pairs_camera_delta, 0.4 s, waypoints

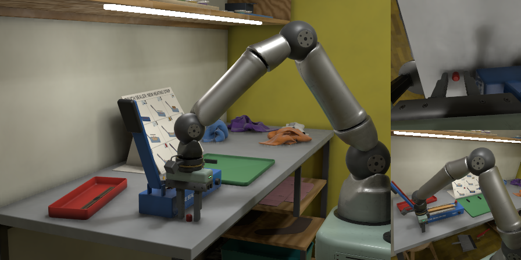R -16 216 1342, -1 99 17, -91 -8 41, 33. Camera 452, 1 -99 -17

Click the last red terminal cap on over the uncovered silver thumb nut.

rotation rx=-0.2 ry=+0.0 rz=+0.2 grip=-33
